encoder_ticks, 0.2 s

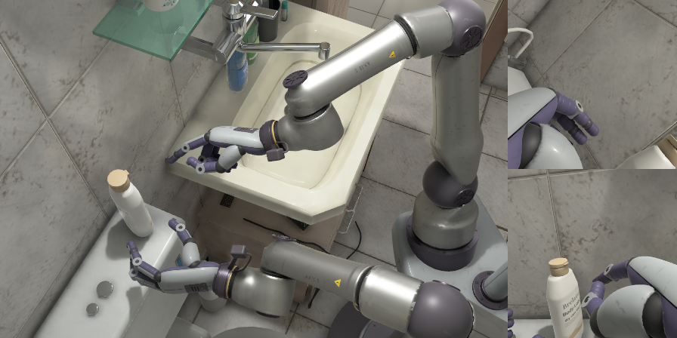R joints -2 1 108 100 -26 -62, 531 -310 172, 63 28 -73, 56 -81 18, 0, tips 36 86 104, 29 124 133, 6 28 83, -11 25 77. L joints -40 56 80 16 -30 57, 649 -245 123, 30 -94 -14, -95 -30 -1, 71, tips 17 -8 137, 26 -95 138, 5 -95 138, -16 -96 134. Camera 571 193 1055, -14 -49 -86, -95 30 -2
2029,2054,3272,3188,1747,1341,0,36,86,104,29,124,133,6,28,83,-11,25,77,1596,2687,2962,2225,1709,2692,71,17,-8,137,26,-95,138,5,-95,138,-16,-96,134

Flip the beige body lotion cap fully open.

2028,2074,3255,3182,1746,1348,0,36,86,103,29,124,133,5,27,83,-11,25,77,1589,2719,2910,2243,1729,2676,71,17,-8,137,26,-95,138,5,-96,138,-16,-96,134
